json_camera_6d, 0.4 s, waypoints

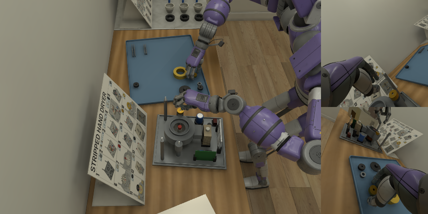R 172 -166 1424, 2 63 78, -64 61 -48, 40, tips 15 20 124, 23 74 126, 6 74 126, -10 41 66. L 79 -5 1104, -53 37 77, 78 57 26, 12, tips 15 -33 124, 23 -60 125, 6 -60 125, -10 -40 66. Base. Camera 1027, -1 -63 -78
{"right": {"position": [0.172, -0.166, 1.424], "rotation": [0.772, 0.485, -0.411, -0.636, 0.605, -0.479], "gripper": 0.040, "thumb": [0.015, 0.020, 0.124], "index": [0.023, 0.074, 0.126], "middle": [0.006, 0.074, 0.126], "ring": [-0.010, 0.041, 0.066]}, "left": {"position": [0.079, -0.005, 1.104], "rotation": [0.344, -0.732, 0.588, 0.776, 0.574, 0.261], "gripper": 0.012, "thumb": [0.015, -0.033, 0.124], "index": [0.023, -0.060, 0.125], "middle": [0.006, -0.060, 0.125], "ring": [-0.010, -0.040, 0.066]}, "base": [0.000, 0.000, 0.000]}

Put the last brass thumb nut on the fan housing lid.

{"right": {"position": [0.172, -0.165, 1.427], "rotation": [0.771, 0.487, -0.410, -0.636, 0.604, -0.480], "gripper": 0.030, "thumb": [0.015, 0.026, 0.124], "index": [0.023, 0.067, 0.126], "middle": [0.006, 0.068, 0.126], "ring": [-0.010, 0.041, 0.066]}, "left": {"position": [0.079, -0.006, 1.104], "rotation": [0.344, -0.732, 0.588, 0.776, 0.575, 0.261], "gripper": 0.012, "thumb": [0.015, -0.033, 0.124], "index": [0.023, -0.060, 0.125], "middle": [0.006, -0.060, 0.125], "ring": [-0.010, -0.040, 0.067]}, "base": [0.000, 0.000, 0.000]}
